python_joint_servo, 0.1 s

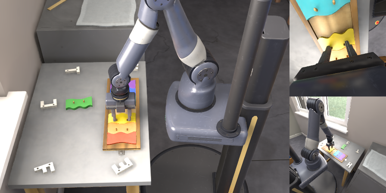R joints -19 33 119 0 28 -78, 350 99 883, 1 0 -100, -99 -12 -1, 48. Torso joints 537. Base. Camera 174 1019 1921, 7 -71 -70, -100 -9 0
arm.servo_j([-0.327, 0.568, 2.074, 0.003, 0.493, -1.369])
arm.gripper.move(0.048)
torso.move(0.537)
base.move(0.000, 0.000, 0.000)

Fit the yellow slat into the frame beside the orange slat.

arm.servo_j([-0.329, 0.569, 2.075, 0.001, 0.492, -1.366])
arm.gripper.move(0.061)
